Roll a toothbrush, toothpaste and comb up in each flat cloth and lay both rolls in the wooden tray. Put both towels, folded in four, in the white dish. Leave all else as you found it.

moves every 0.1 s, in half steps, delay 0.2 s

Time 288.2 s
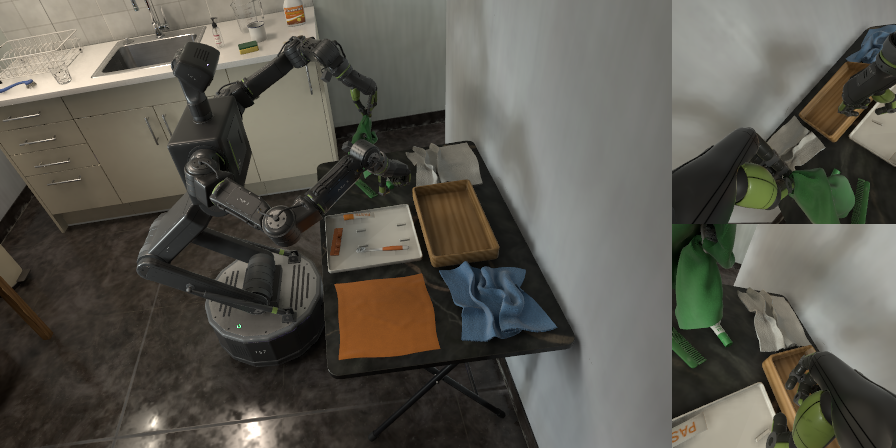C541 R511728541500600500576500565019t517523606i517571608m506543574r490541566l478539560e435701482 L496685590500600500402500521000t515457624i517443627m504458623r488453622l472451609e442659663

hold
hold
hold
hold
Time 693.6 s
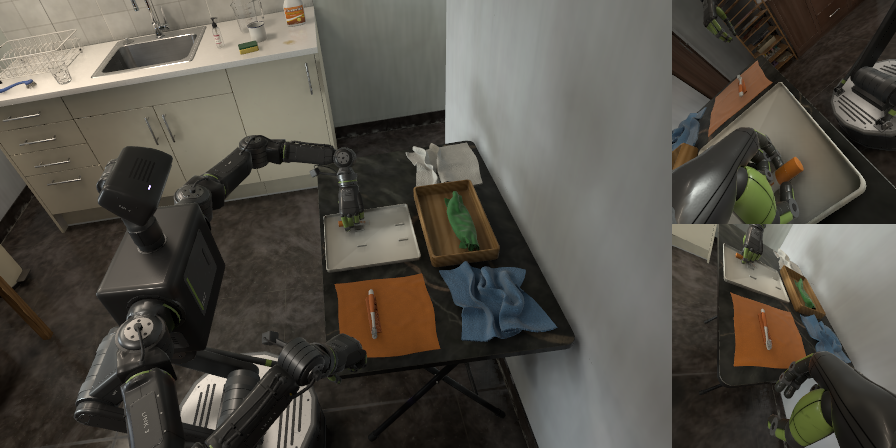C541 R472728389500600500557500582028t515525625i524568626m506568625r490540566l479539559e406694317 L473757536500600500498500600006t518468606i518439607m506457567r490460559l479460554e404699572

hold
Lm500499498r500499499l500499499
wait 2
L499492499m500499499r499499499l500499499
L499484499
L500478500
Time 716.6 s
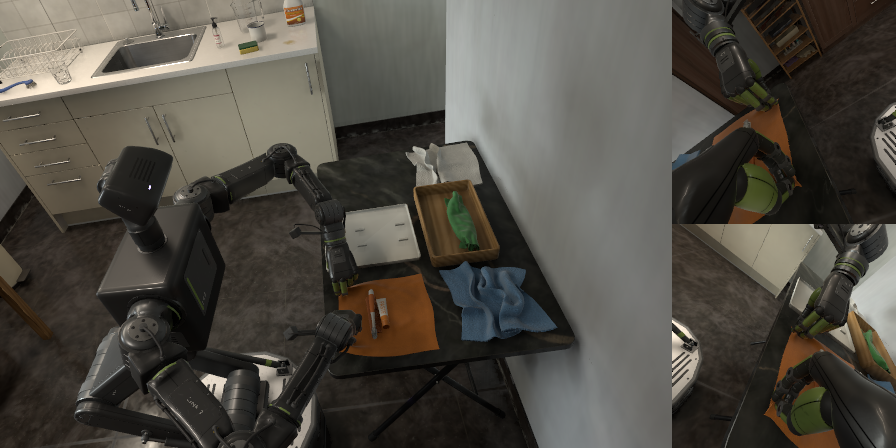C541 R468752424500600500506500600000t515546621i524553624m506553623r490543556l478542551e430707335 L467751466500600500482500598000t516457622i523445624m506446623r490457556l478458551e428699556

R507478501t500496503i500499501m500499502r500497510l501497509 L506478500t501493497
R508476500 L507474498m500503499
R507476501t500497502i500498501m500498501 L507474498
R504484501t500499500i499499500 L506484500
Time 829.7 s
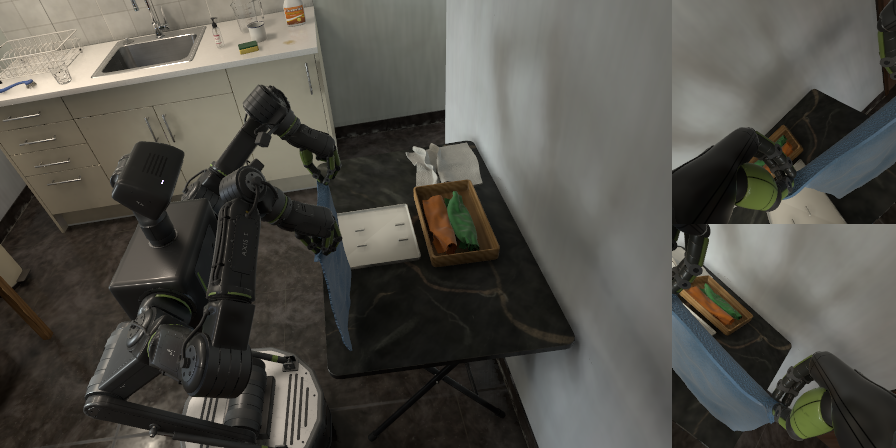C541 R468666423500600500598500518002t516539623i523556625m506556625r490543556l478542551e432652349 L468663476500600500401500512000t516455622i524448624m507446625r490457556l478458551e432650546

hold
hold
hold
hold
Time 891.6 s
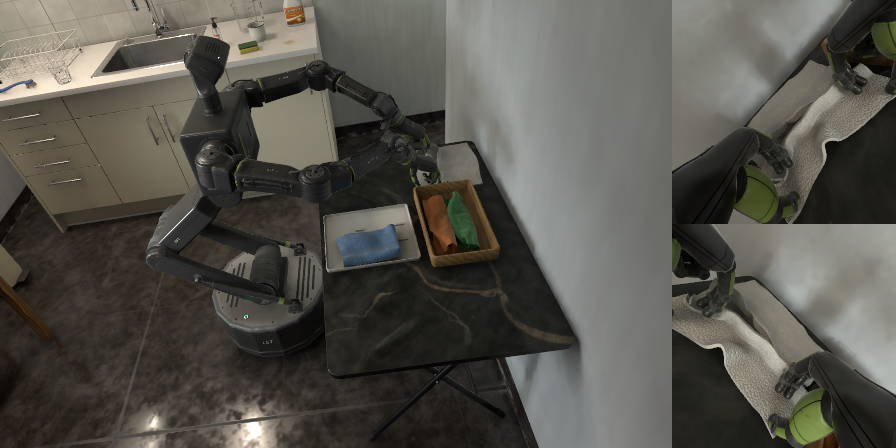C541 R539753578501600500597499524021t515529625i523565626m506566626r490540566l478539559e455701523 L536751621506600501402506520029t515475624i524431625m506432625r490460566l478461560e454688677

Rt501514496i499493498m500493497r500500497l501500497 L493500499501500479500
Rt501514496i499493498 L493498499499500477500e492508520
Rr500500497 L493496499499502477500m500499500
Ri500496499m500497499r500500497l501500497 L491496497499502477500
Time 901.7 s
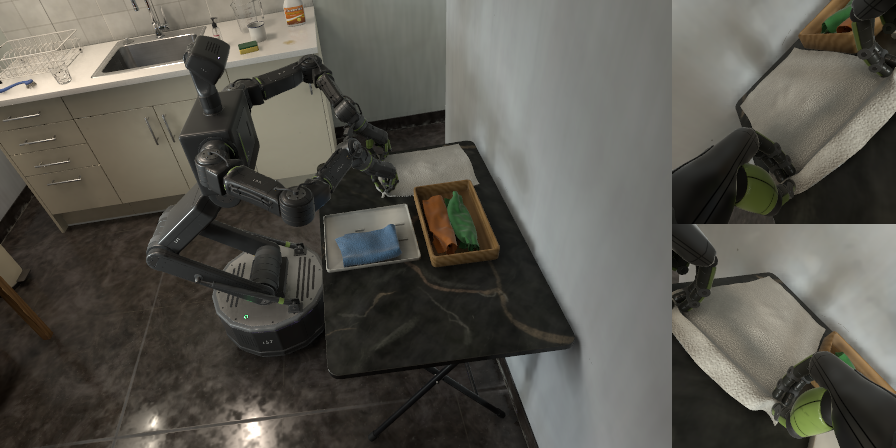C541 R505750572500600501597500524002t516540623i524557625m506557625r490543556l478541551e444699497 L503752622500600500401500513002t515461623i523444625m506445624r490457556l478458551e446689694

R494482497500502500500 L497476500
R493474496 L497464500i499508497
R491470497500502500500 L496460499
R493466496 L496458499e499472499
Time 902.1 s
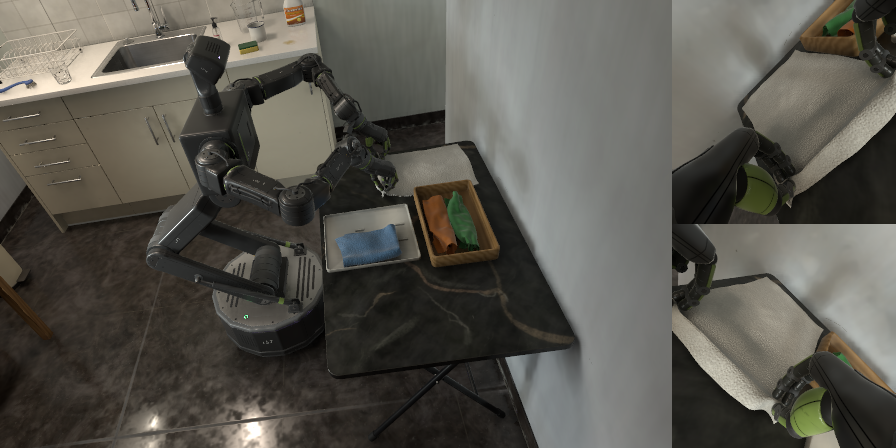C541 R504747572500600501597500524002t516540623i524557625m506556625r490543556l478541551e444697497 L503748622500600500401500513001t515461623i524444625m506445624r490457556l478458551e446687694

R493462496500502500500e498476496 L496454499e497472500
R490456496 L493450499m500505498e497476500
R490450496 L493446499
R490446496 L493444499
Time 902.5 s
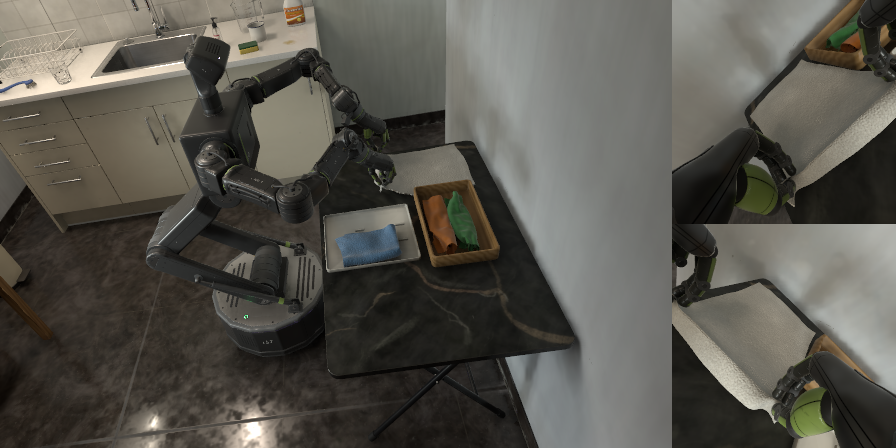C541 R503739571500600501597500522002t516539624i524557625m506556625r490543556l478541551e443693495 L502738621500600500401500514001t516461623i524444625m506445624r490457556l478458551e445682695

R489442498500502500500 L493440499
R489438498 L492438500
R489438498 L492438500
R487438496 L490440499
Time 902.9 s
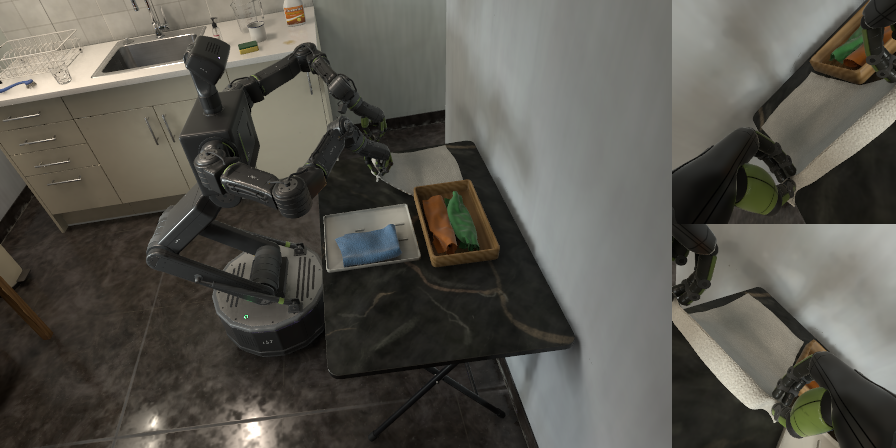C541 R501727571500600501598499521002t516539624i524557625m506556625r490543556l478541551e443687495 L500726621500600500401500514001t516461623i524444625m506445624r490457556l478458551e444676695

R486440498 L489440500e493470499
R484440499499502501500 L486438500e490464499
R482438499 L483436501
R477436498500502500500e494466500 L479436499
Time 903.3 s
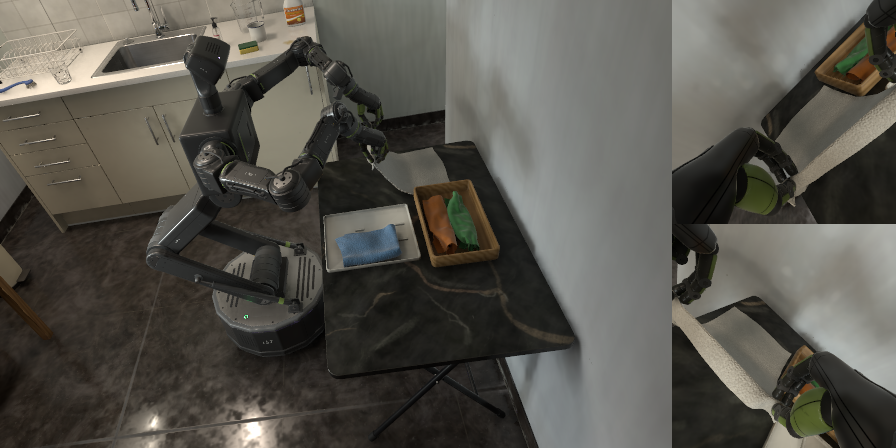C541 R498714570500600501598500521002t516539624i524557625m506556625r490543556l478541551e442681495 L498713621500600500401500514001t516461623i524444625m506445624r490457556l478458551e442670695

R474434498e493462502 L476434499
R472432498500502500500 L473434499
R470432499 L470432499
R470436499500502500500 L470436499
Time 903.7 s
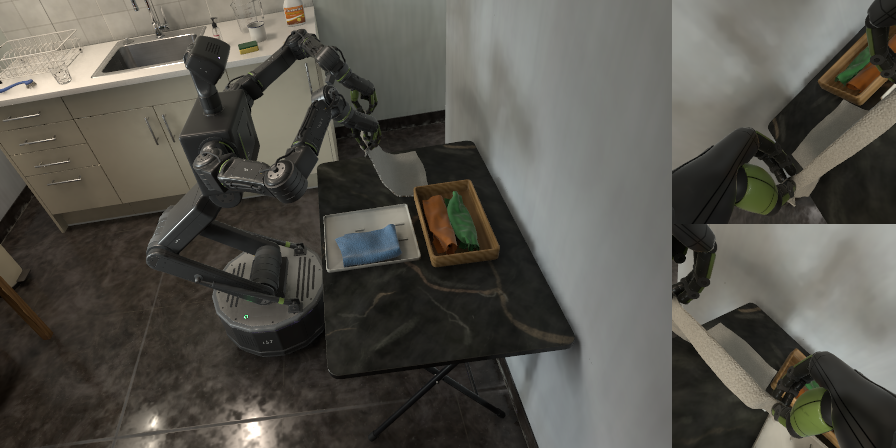C541 R493700570500600501598500519002t516539624i524557625m506556625r490543556l478541551e441674495 L493699621500600500401500514001t516461623i524444625m506445624r490457556l478458551e440663695

R470440499 L470440499
R470446499 L470446499
R472452498500502500500 L470450499
R472456498 L470454499e484472499
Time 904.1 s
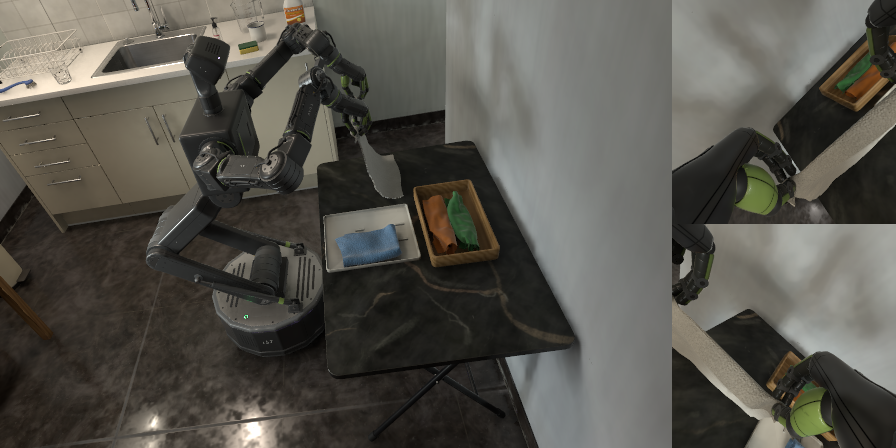C541 R487687570500600501598500518002t516539624i524557625m506556625r490543556l478541551e440667496 L487686621500600500401500514001t516461623i524444625m506445624r490457556l478458551e437657694

R473460499 L472458501
R473462499 L472462501
R472464498 L473464499
R470464499 L473464499
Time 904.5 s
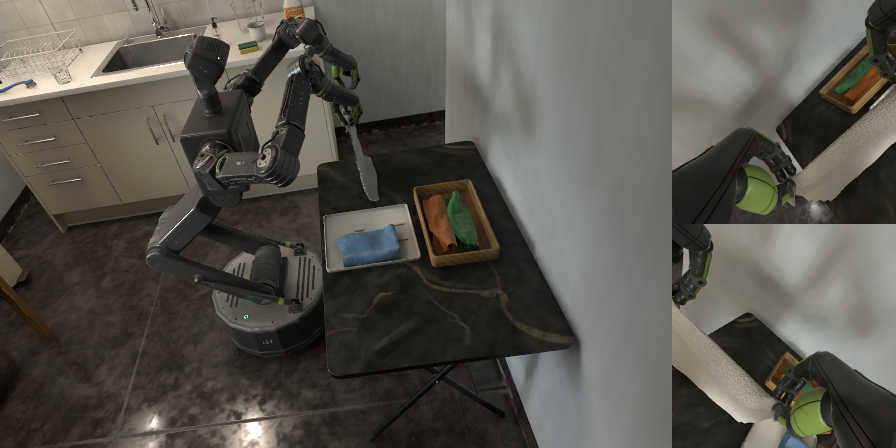C541 R481679569500600501598499517002t516539624i524557625m506556625r490543556l478541551e438663497 L481677620500600501401500514001t516461623i524444625m506445624r490457556l478458551e434652694

R470466499 L473466499
R472468501e489476500 L472468501
R473472499 L472470501
R472474498 L472474501
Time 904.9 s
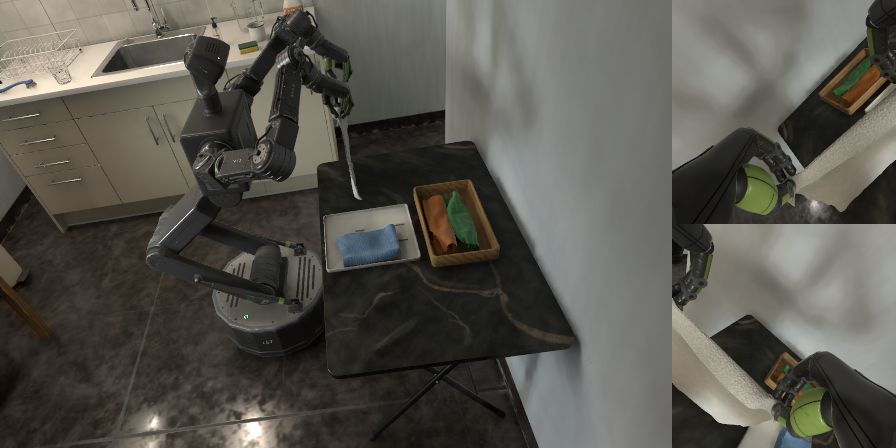C541 R475672569500600501598500517002t516539624i524557625m506556625r490543556l478541551e436658497 L475670620500600501401500514001t516461623i524444625m506445624r490457556l478458551e432649693

R470476499e484478499 L472478501
R470480499e477472495 L470480499
R473484499e481478496 L473482499
R483490501 L483490501
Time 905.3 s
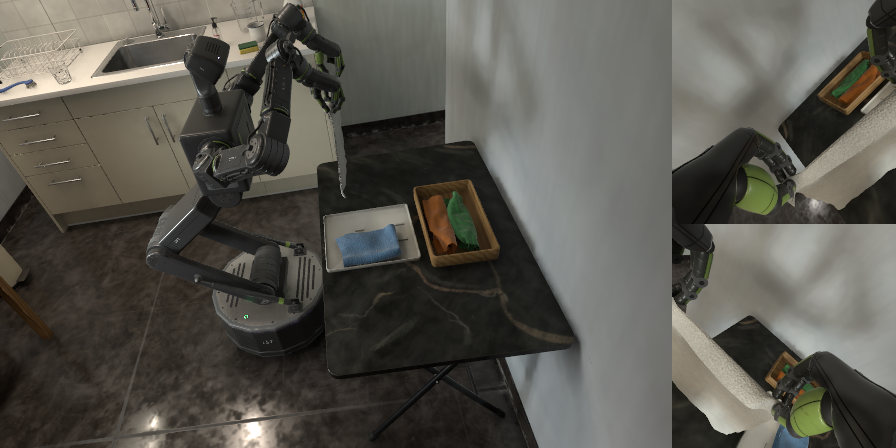C541 R469667569500600501598500517002t516539624i524557625m506556625r490543556l478541551e433653496 L469666620500600501401500514001t516461623i524444625m506445624r490457556l478458551e430646693

hold
R499498499 L499498501
hold
hold
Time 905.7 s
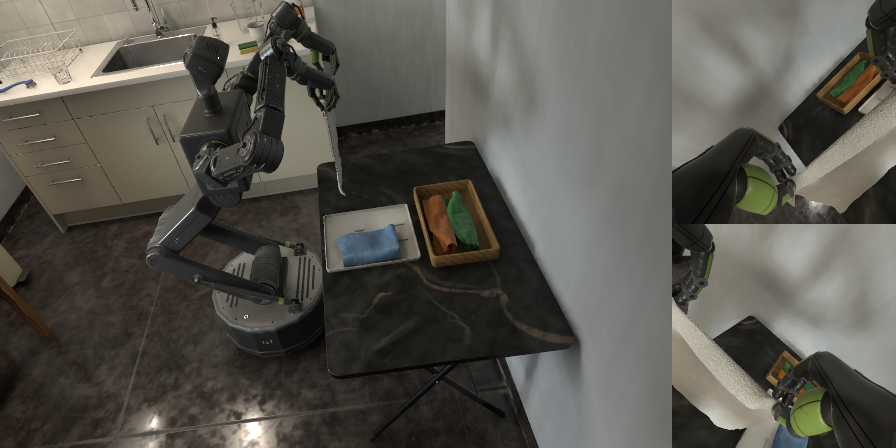C541 R467666569500600501598500517002t516539624i524557625m506556625r490543556l478541551e432652496 L467665620500600501401500514001t516461623i524444625m506445624r490457556l478458551e429645693

hold
hold
hold
hold
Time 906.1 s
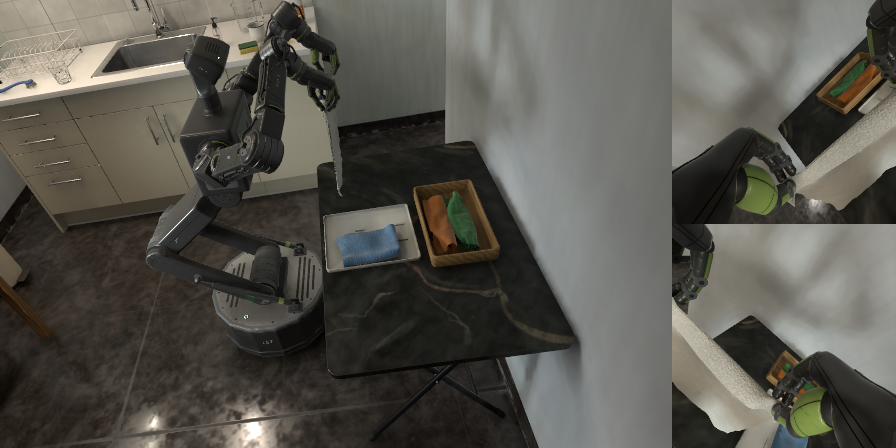C541 R467666569500600501598500517002t516539624i524557625m506556625r490543556l478541551e432652496 L467665620500600501401500514001t516461623i524444625m506445624r490457556l478458551e429645693

hold
hold
hold
hold
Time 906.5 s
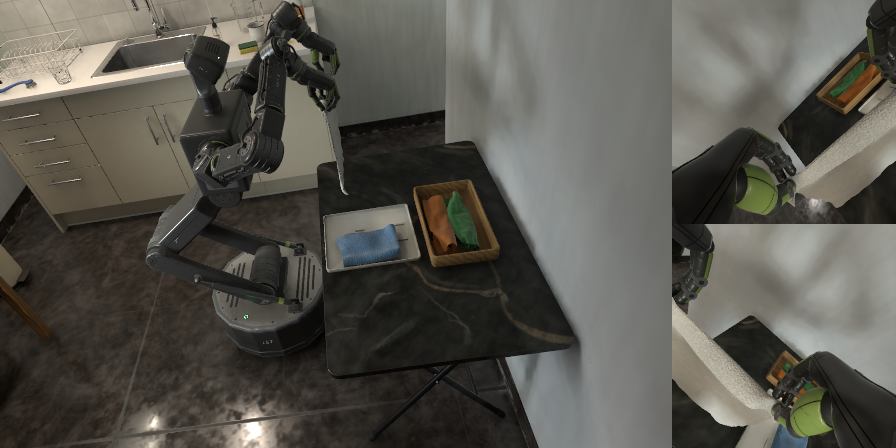C541 R467666569500600501598500517002t516539624i524557625m506556625r490543556l478541551e432652496 L467665620500600501401500514001t516461623i524444625m506445624r490457556l478458551e429645693

hold
hold
hold
hold
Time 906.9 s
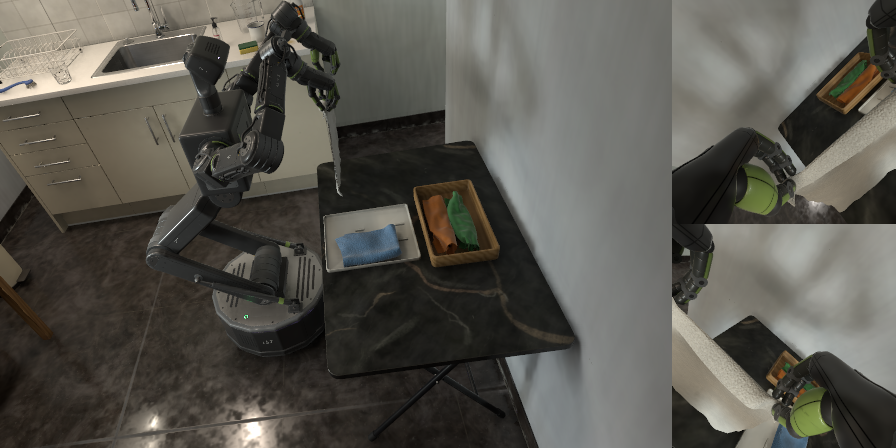C541 R467666569500600501598500517002t516539624i524557625m506556625r490543556l478541551e432652496 L467665620500600501401500514001t516461623i524444625m506445624r490457556l478458551e429645693

hold
hold
hold
hold
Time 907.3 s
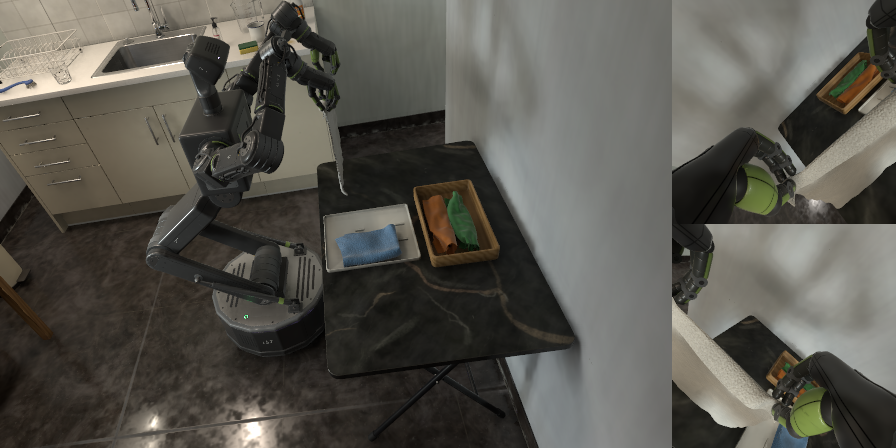C541 R467666569500600501598500517002t516539624i524557625m506556625r490543556l478541551e432652496 L467665620500600501401500514001t516461623i524444625m506445624r490457556l478458551e429645693

hold
hold
hold
hold
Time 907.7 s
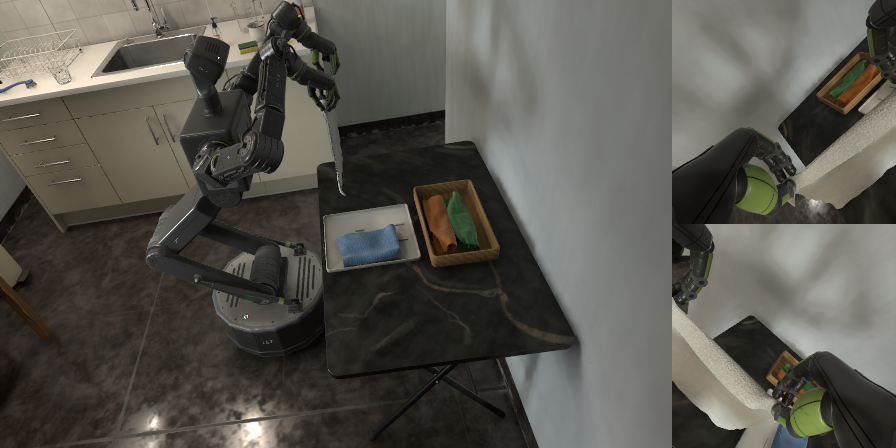C541 R467666569500600501598500517002t516539624i524557625m506556625r490543556l478541551e432652496 L467665620500600501401500514001t516461623i524444625m506445624r490457556l478458551e429645693

hold
hold
hold
hold
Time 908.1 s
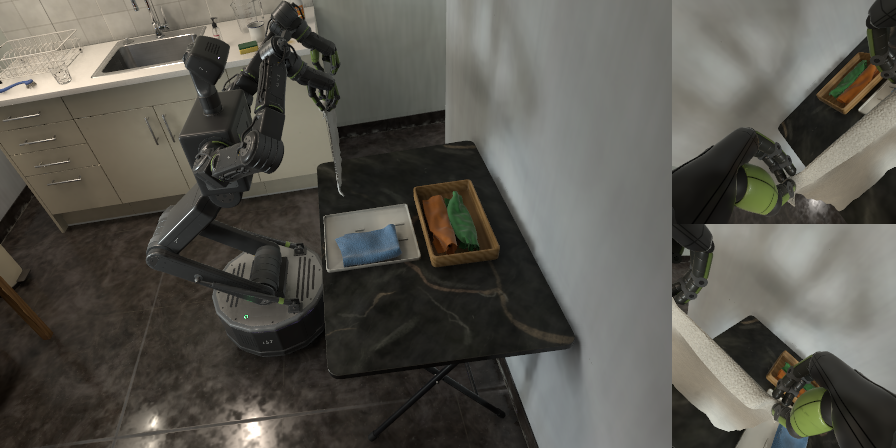C541 R467666569500600501598500517002t516539624i524557625m506556625r490543556l478541551e432652496 L467665620500600501401500514001t516461623i524444625m506445624r490457556l478458551e429645693

hold
hold
hold
R498510496 L498510496
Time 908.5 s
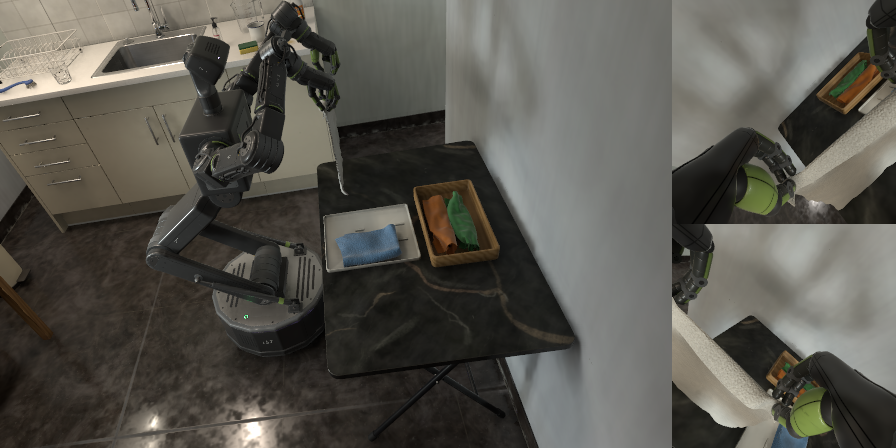C541 R467666569500600501598500517002t516539624i524557625m506556625r490543556l478541551e432652496 L467665620500600501401500514001t516461623i524444625m506445624r490457556l478458551e429645693

R503520491 L501520493
R507524490 L505524491
R508522491 L508522491
R510520493 L510520495
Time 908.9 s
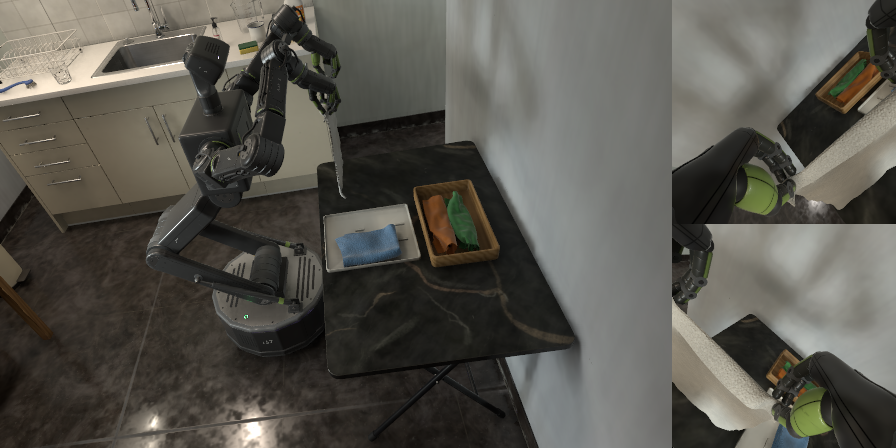C541 R468669568500600501598500517002t516539624i524557625m506556625r490543556l478541551e432655494 L468668619500600501401500514001t516461623i524444625m506445624r490457556l478458551e431647693

R513518495 L513518498
R516516498 L517518499
R520516499 L521516501
R527514501 L526514502
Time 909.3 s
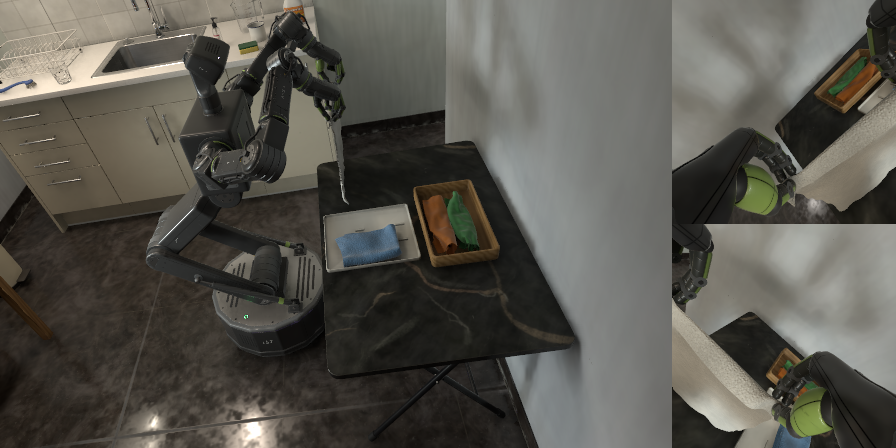C541 R472674567500600501598500518002t516539624i524557625m506556625r490543556l478541551e432658493 L471673618500600501401500514001t516461623i524444625m506445624r490457556l478458551e433649693

R531512499 L531512502
R534512499 L534512502e506506497
R534514499 L534516502
R533518500499500499500 L533518500
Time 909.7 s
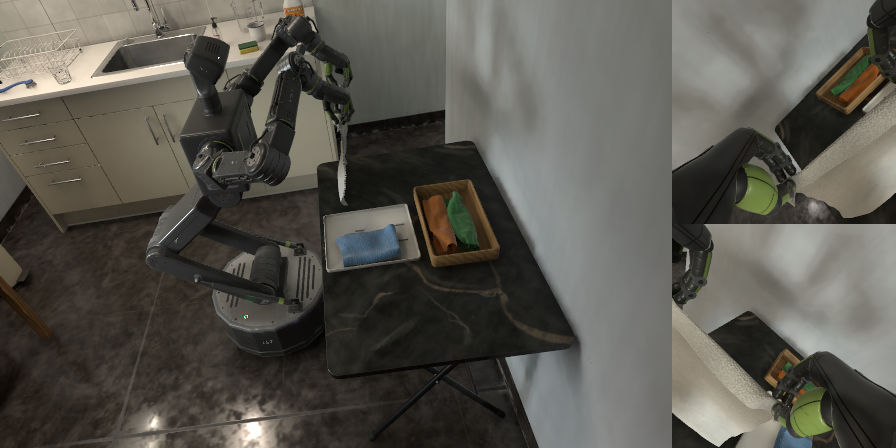C541 R479677567500600501598500518002t516539624i524557625m506556625r490543556l478541551e434660494 L479676618499600501401499514001t516461623i524444625m506445624r490457556l478458551e435651692

R534524502 L534522502
R535528500 L534528502
R537530499e507514501 L535532503
R537534499e507514501 L535534503
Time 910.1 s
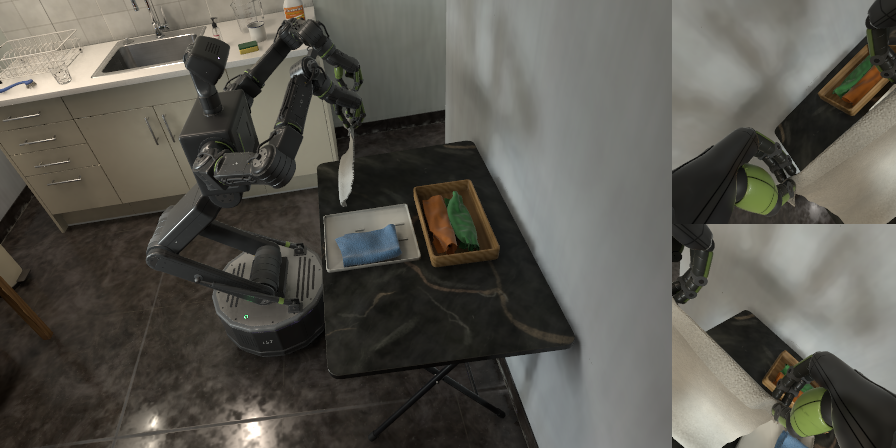C541 R487683567500600500598500518002t516539624i524557625m506556625r490543556l478541551e437664495 L486682618499600501401499514001t516461623i524444625m506445624r490457556l478458551e437654691

R535534500 L534534502
R534534499 L535534500
R534534499 L534534502
R533532500 L534534502
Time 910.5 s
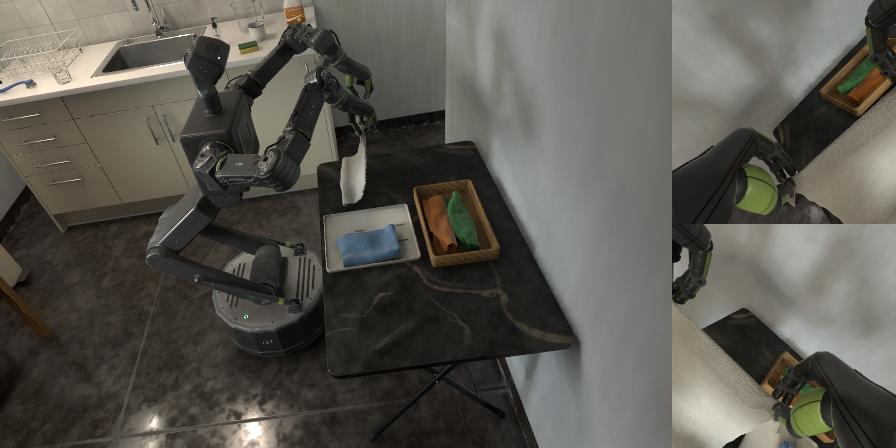C541 R495691567500600500598500518002t516539624i524557625m506556625r490543556l478541551e439667495 L495690618500600501401499514001t516461623i524444625m506445624r490457556l478458551e440659690

R533530500 L533532503
R533530500 L531530502
R533530500 L531530502
R531532499 L531530502e510512493
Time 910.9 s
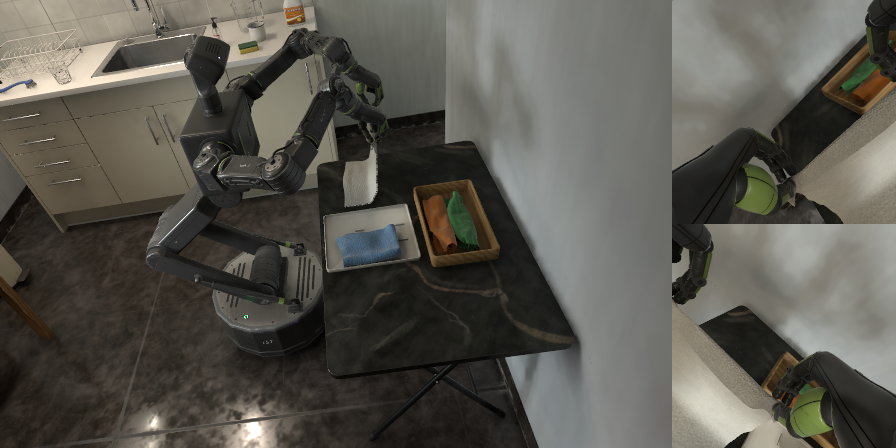C541 R502698567500600500598500518002t516539624i524557625m506556625r490543556l478541551e442671497 L502697618499600500401499514001t516461623i524444625m506445624r490457556l478458551e443663689

R531530499 L531532502
R531530499 L530530503
R528530499 L528530502
R528530499 L528530502
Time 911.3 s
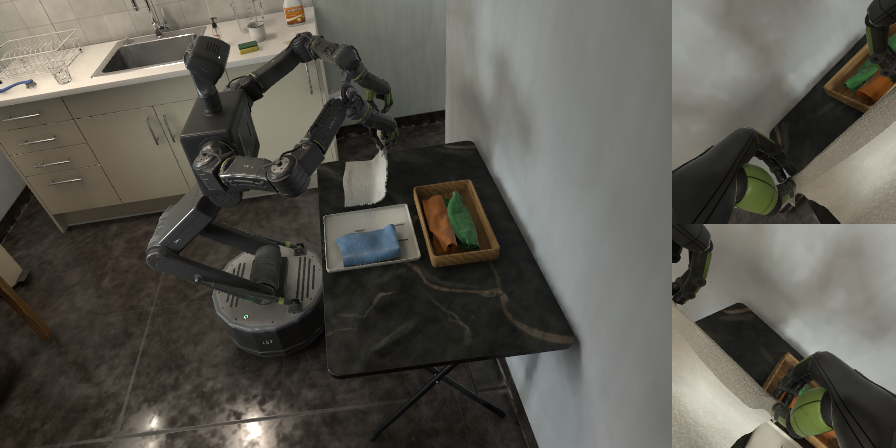C541 R510705567500600500598500518002t516539624i524557625m506556625r490543556l478541551e444675499 L509704618500600500401499514001t516461623i524444625m506445624r490457556l478458551e446666687

R528530499t501513495 L528530502
R528530499 L528530502
R527528498 L526528502
R516516498 L514516502
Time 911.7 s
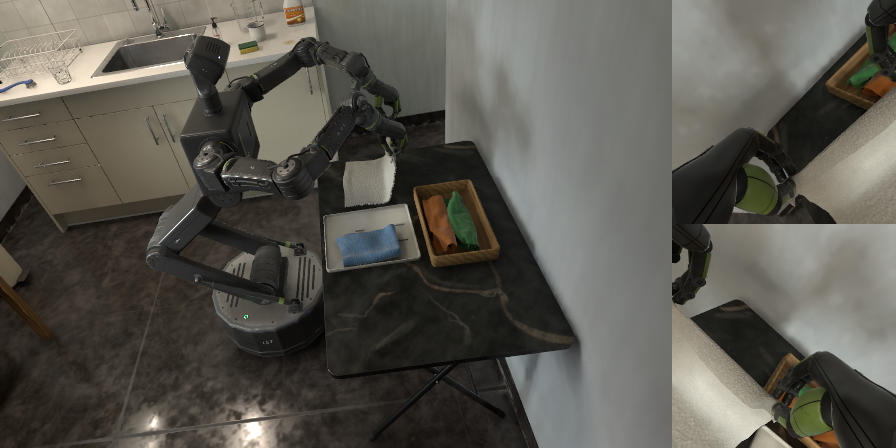C541 R516713567500600500598500518002t516539624i524557625m506556625r490543556l478541551e446679501 L516711618499600500401499514001t516461623i524444625m506445624r490457556l478458551e448671685

hold
hold
R497496500
hold
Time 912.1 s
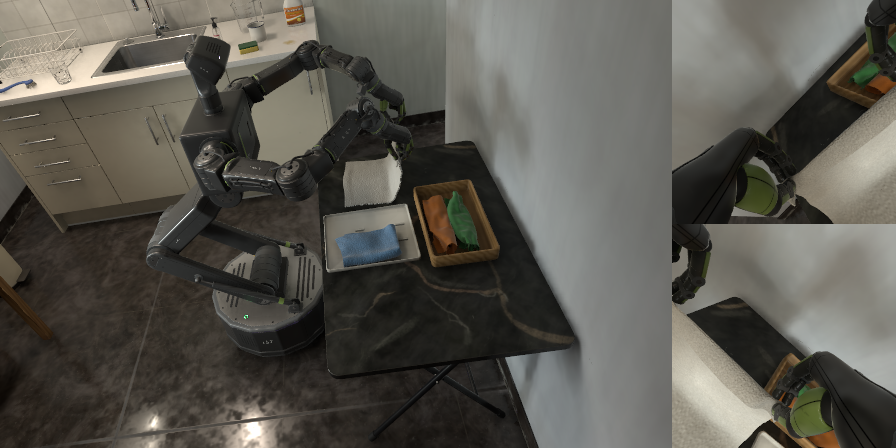C541 R518715567500600500598500518002t516539624i524557625m506556625r490543556l478541551e447680502 L518714618500600500401500514001t516461623i524444625m506445624r490457556l478458551e449672684

L500498503
hold
hold
hold
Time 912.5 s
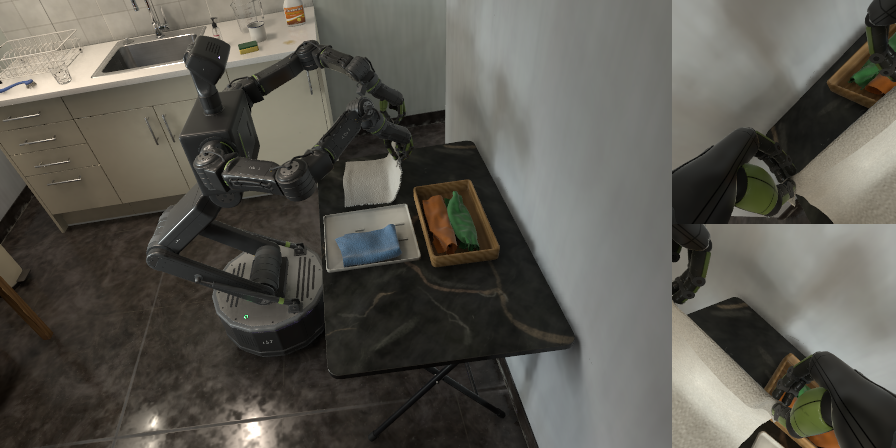C541 R518715567500600500598500518002t516539624i524557625m506556625r490543556l478541551e447680502 L518714618500600500401500514001t516461623i524444625m506445624r490457556l478458551e449672684

hold
R477500501e494494492 L477502503
R458506501e487496479 L459506503
R450508500 L452508504
R452512501 L452512504
R453516500 L455516504e488500522
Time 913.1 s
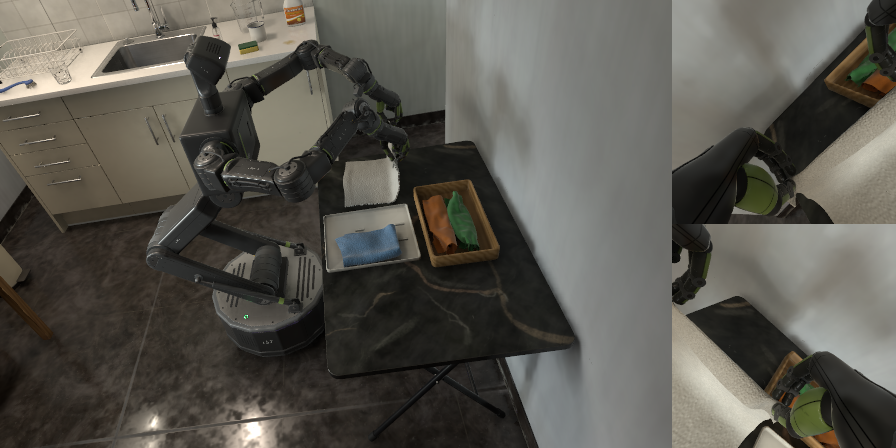C541 R513716567501600500598499518002t516539624i524557625m506556625r490543556l478541551e444680498 L513715618500600500401500514001t516461623i524444625m506445624r490457556l478458551e447672688

R455516501 L458516504e489498517
R455516501 L456516503
R455518501 L458518504
R458520501 L459520503
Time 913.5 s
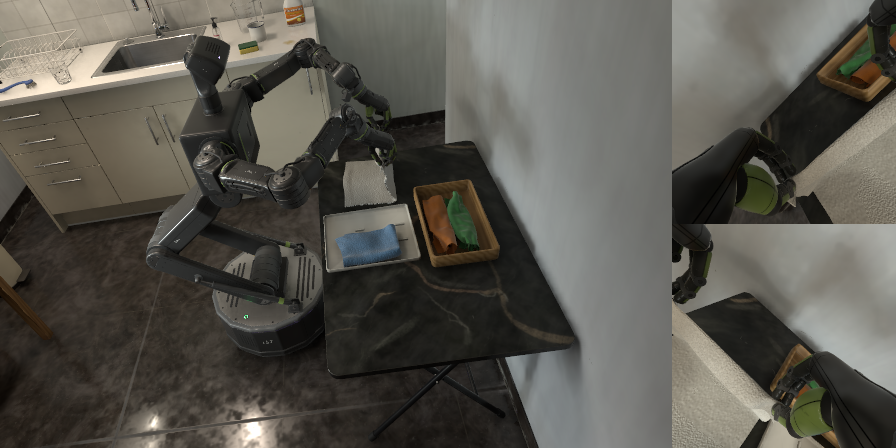C541 R503720567501600500598499518002t516539624i524557625m506556625r490543556l478541551e442682494 L503719619500600500401500514001t516461623i524444625m506445624r490457556l478458551e445673692

R458524501 L459524503
R458526501 L458528504
R456528503 L459528503
R459532503e493510490 L462530503
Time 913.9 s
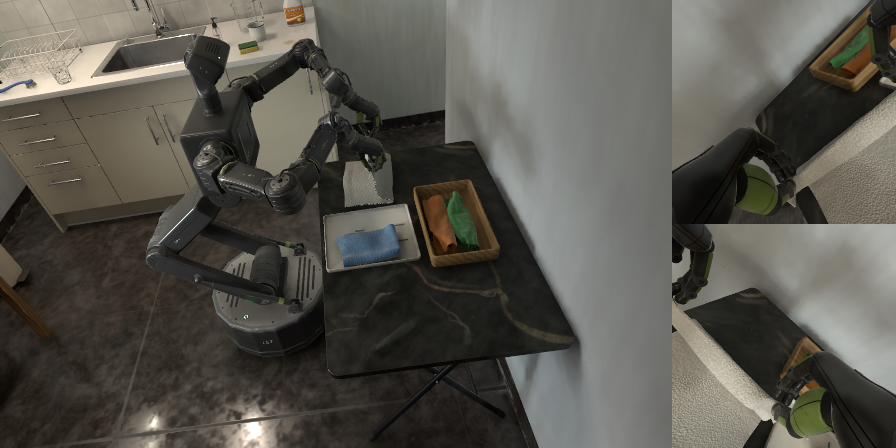C541 R494725568501600501598499518002t516539624i524557625m506556625r490543556l478541551e440684491 L495724619500600500401500514001t516461623i524444625m506445624r490457556l478458551e443675696

R462532503e493506490 L462532503
R465530502 L465530502
R467530500 L470528502
R472528498 L475528501e499508504
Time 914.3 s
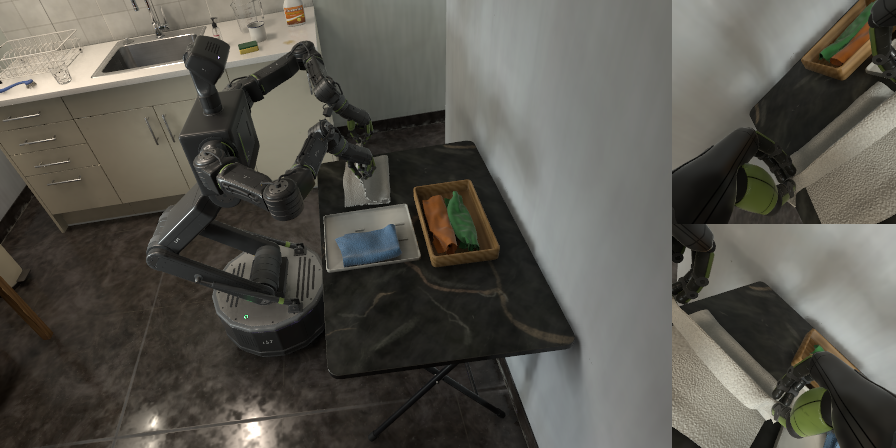C541 R486733568501600501598499518002t516539624i524557625m506556625r490543556l478541551e438686489 L487732620500600500401500514001t516461623i524444625m506445624r490457556l478458551e442678698

R475526501 L476528502
R477526501 L479524502
R479524499 L479524502
R482524499 L483524501
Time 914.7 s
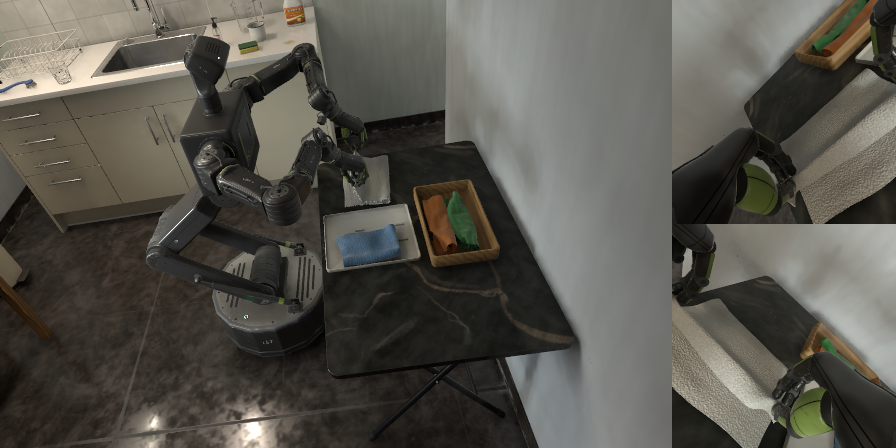C541 R480739568500600501598499518002t516539624i524557625m506556625r490543556l478541551e437690488 L481738620500600500401500514001t516461623i524444625m506445624r490457556l478458551e442681699

R484522499 L486522500
R490512499 L490512502
L496502502
hold
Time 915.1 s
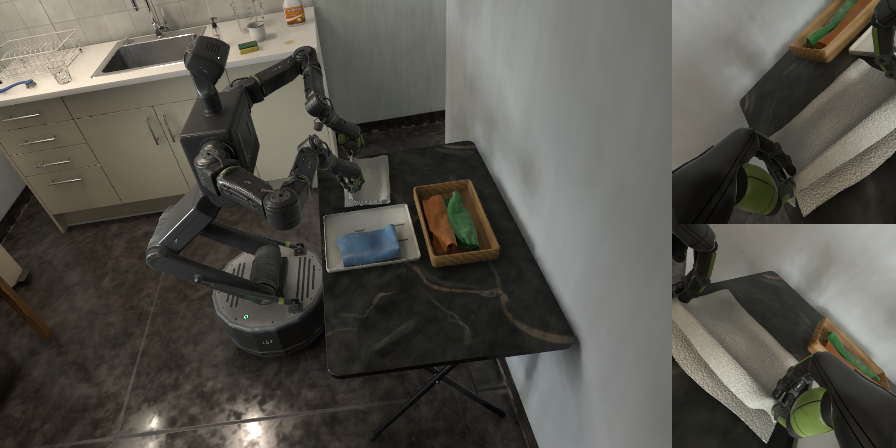C541 R476744568500600501598499518002t516539624i524557625m506556625r490543556l478541551e436692487 L478743620500600500401500514001t516461623i524444625m506445624r490457556l478458551e442683699

hold
R500504500 L500506500
R500512500 L500512500
R501514499 L499514501
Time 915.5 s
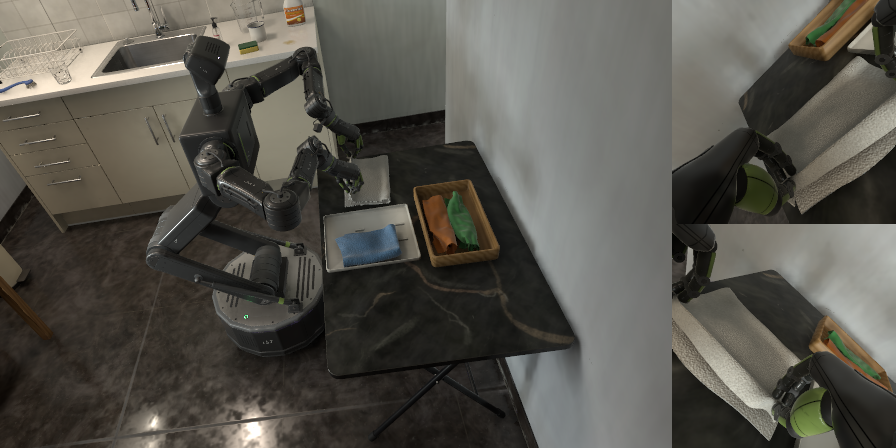C541 R476745568500600501598500518002t516539624i524557625m506556625r490543556l478541551e437693487 L478744620500600500401500514001t516461623i524444625m506445624r490457556l478458551e442684699

R501514499 L501514501
R501512499 L501514501
R504512498 L504512501
R507510498 L507512501
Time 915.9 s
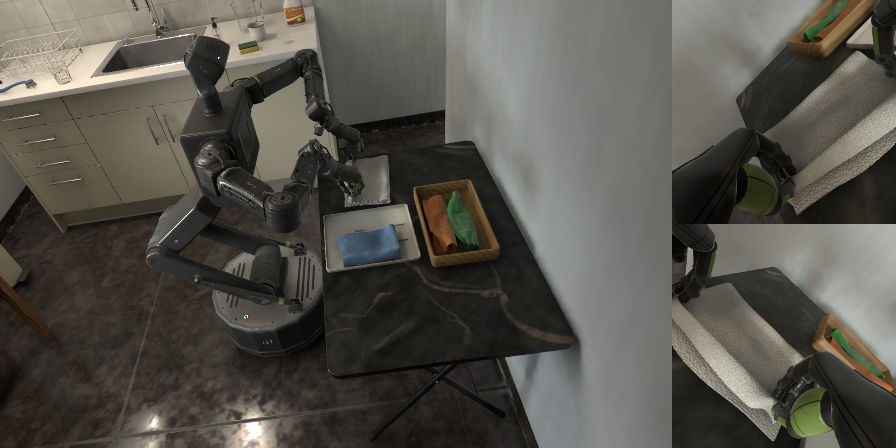C541 R477749568500600501598500518002t516539624i524557625m506556625r490543556l478541551e436695487 L478748620500600500401500514001t516461623i524444625m506445624r490457556l478458551e443686699

R510510498 L507510501
L504506501
hold
hold
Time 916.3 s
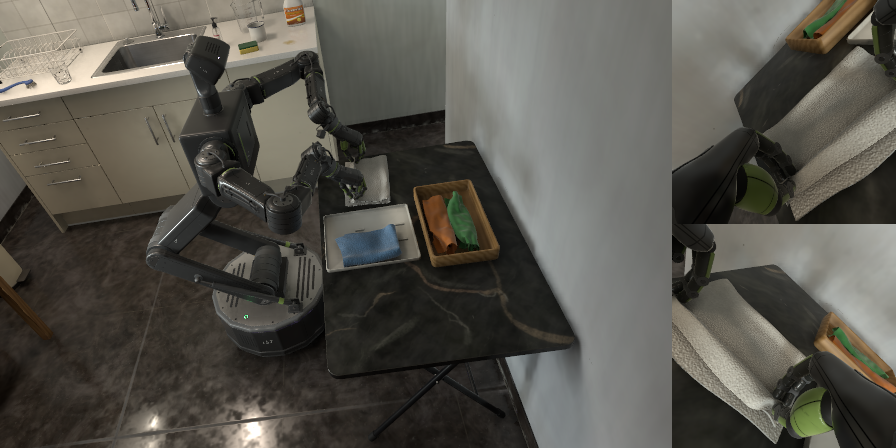C541 R478751568500600501598500518002t516539624i524557625m506556625r490543556l478541551e437696488 L480750620500600500401500514001t516461623i524444625m506445624r490457556l478458551e443687698

hold
R496494499 L493494502
R491490497 L487490502e497490503
R494496497e500492500 L487496502e499492504
R497504497 L493504502
